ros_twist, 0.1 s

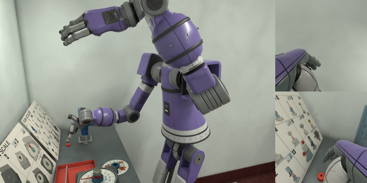R 522 -362 85, 50 -10 -86, -14 -99 3, 55, tips 15 -1 124, 15 94 126, 6 43 74, -10 40 66. L 508 246 676, 32 -86 -40, -93 -36 3, 96, tips 15 12 123, 21 -106 124, 4 -106 125, -13 -107 122. Base. Camera 629 865 648, -42 -88 -24, -90 43 -1

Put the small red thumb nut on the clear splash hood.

right_twist: {linear: {x: 0.018, y: -0.107, z: -0.160}, angular: {x: 0.07, y: -0.05, z: 0.18}}
right_gripper: {position: 0.055}
right_thumb: {thumb_x: 0.000, thumb_y: 0.000, thumb_z: 0.000}
right_index: {index_x: 0.000, index_y: 0.000, index_z: 0.000}
right_middle: {middle_x: 0.000, middle_y: 0.000, middle_z: 0.000}
right_ring: {ring_x: 0.000, ring_y: 0.000, ring_z: 0.000}
left_twist: {linear: {x: 0.000, y: 0.000, z: 0.000}, angular: {x: 0.00, y: 0.00, z: 0.00}}
left_gripper: {position: 0.096}
left_thumb: {thumb_x: 0.000, thumb_y: 0.000, thumb_z: 0.000}
left_index: {index_x: 0.000, index_y: 0.000, index_z: 0.000}
left_middle: {middle_x: 0.000, middle_y: 0.000, middle_z: 0.000}
left_ring: {ring_x: 0.000, ring_y: 0.000, ring_z: 0.000}
cmd_vel: {linear: {x: 0.000, y: 0.000}, angular: {z: 0.00}}
